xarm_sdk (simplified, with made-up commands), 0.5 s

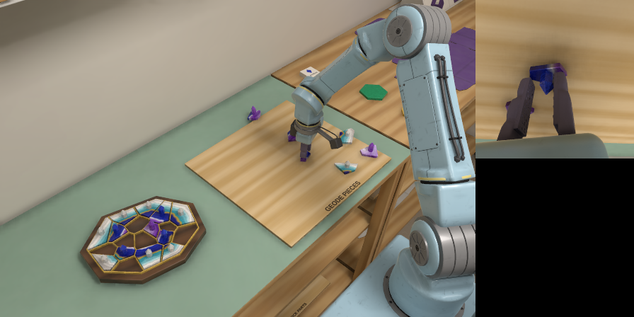R 514 -147 35, 0 0 -100, -31 95 0, 24. Base. Camera -28 636 884, 53 -51 -68, -70 -72 0
arm.set_servo_cartesian([514.4, -147.4, 35.2, 179.8, -0.1, -162.2])
arm.set_gripper_position(283)
base.move(0.0, 0.0, 0.0)

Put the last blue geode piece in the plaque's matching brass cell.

arm.set_servo_cartesian([515.0, -149.5, 32.4, 179.9, -0.1, -162.2])
arm.set_gripper_position(83)
base.move(0.0, 0.1, 0.0)
